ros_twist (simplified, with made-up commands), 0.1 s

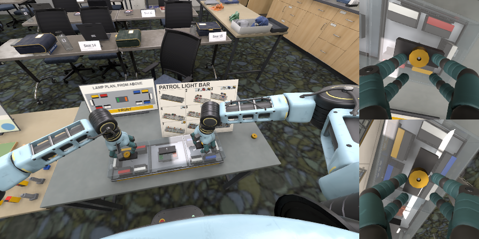R 395 -156 963, 0 0 -100, -90 -44 0, 36, tips 18 -26 131, 19 26 131, -19 26 131, -19 -26 131. L 416 195 964, 0 0 -100, -31 95 0, 37, tips 19 27 131, 19 -26 131, -19 -25 131, -19 25 131. Base. Camera 128 -11 1530, 60 -9 -79, -15 -99 0

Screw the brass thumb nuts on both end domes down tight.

right_twist: {linear: {x: 0.000, y: 0.000, z: 0.000}, angular: {x: 0.00, y: 0.00, z: 0.00}}
right_gripper: {position: 0.032}
right_thumb: {thumb_x: 0.000, thumb_y: 0.052, thumb_z: 0.000}
right_index: {index_x: 0.000, index_y: -0.053, index_z: 0.000}
right_middle: {middle_x: 0.000, middle_y: -0.042, middle_z: 0.008}
right_ring: {ring_x: 0.000, ring_y: 0.045, ring_z: 0.000}
left_twist: {linear: {x: 0.002, y: 0.002, z: 0.005}, angular: {x: 0.00, y: 0.00, z: 0.00}}
left_gripper: {position: 0.032}
left_thumb: {thumb_x: 0.000, thumb_y: -0.050, thumb_z: 0.000}
left_index: {index_x: 0.000, index_y: 0.056, index_z: 0.001}
left_middle: {middle_x: 0.000, middle_y: 0.039, middle_z: -0.001}
left_ring: {ring_x: 0.000, ring_y: -0.047, ring_z: 0.000}
cmd_vel: {linear: {x: 0.000, y: 0.000}, angular: {z: 0.00}}
